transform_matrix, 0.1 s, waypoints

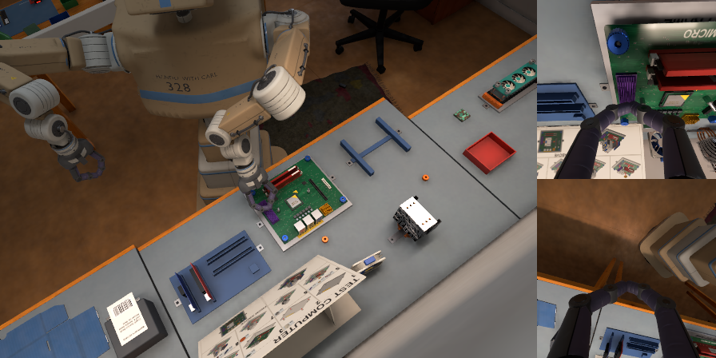R 310 -331 990, 0 0 -100, -71 70 0, 0, tips 0 -6 141, 0 4 144. L 410 156 857, 42 26 -87, -52 86 0, 0, tips 0 10 143, 0 1 142. Base. Camera 850 221 1866, -47 -5 -88, 6 99 -8
right matrix: -0.703 -0.711 0.000 0.310 -0.711 0.703 0.001 -0.331 0.000 0.001 -1.000 0.990; gripper: 0.000; thumb: 0.000 -0.006 0.141; index: 0.000 0.004 0.144
left matrix: -0.745 -0.515 0.423 0.410 -0.447 0.857 0.256 0.156 -0.495 0.002 -0.869 0.857; gripper: 0.000; thumb: 0.000 0.010 0.143; index: 0.000 0.001 0.142
base: 0.000 0.000 0.000

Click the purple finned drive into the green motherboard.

right matrix: -0.697 -0.717 0.005 0.309 -0.717 0.697 0.004 -0.331 -0.007 -0.001 -1.000 0.990; thumb: 0.000 0.026 0.114; index: 0.000 -0.039 0.097
left matrix: -0.739 -0.517 0.432 0.409 -0.443 0.856 0.266 0.155 -0.507 0.005 -0.862 0.860; thumb: 0.000 -0.029 0.113; index: 0.000 0.046 0.094
